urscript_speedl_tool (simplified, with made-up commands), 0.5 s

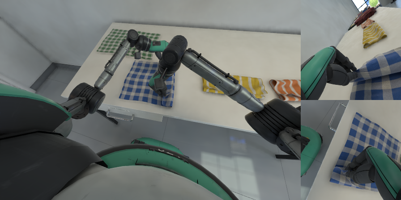R 42 405 240, 39 91 -18, -83 42 37, 0, tips 14 43 124, 21 51 126, 4 43 124, -13 47 122, -28 49 109. L 84 405 457, 46 89 0, -89 46 -1, 0, tips 17 -38 125, 21 -52 126, 3 -51 126, -13 -47 122, -28 -49 110. Base. Head 17 54. Camera 1256, -4 89 46, 100 4 0

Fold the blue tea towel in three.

right: speedl(in_tool([0.010, 0.066, 0.047, -0.01, -0.01, 0.01]), a=5)
right: rq_move(255)
right: set_thumb([0.000, 0.000, 0.000])
right: set_index([0.000, 0.000, 0.000])
right: set_middle([0.000, 0.000, 0.000])
right: set_ring([0.000, 0.000, 0.000])
right: set_little([0.000, 0.000, 0.000])
left: speedl(in_tool([-0.012, 0.067, 0.042, 0.02, 0.01, 0.01]), a=5)
left: rq_move(254)
left: set_thumb([0.000, 0.000, 0.000])
left: set_index([0.000, 0.000, 0.000])
left: set_middle([0.000, 0.000, 0.000])
left: set_ring([0.000, 0.000, 0.000])
left: set_little([0.000, 0.000, 0.000])
set_base([0.000, 0.000, 0.000])
set_head([0.00, 0.00])
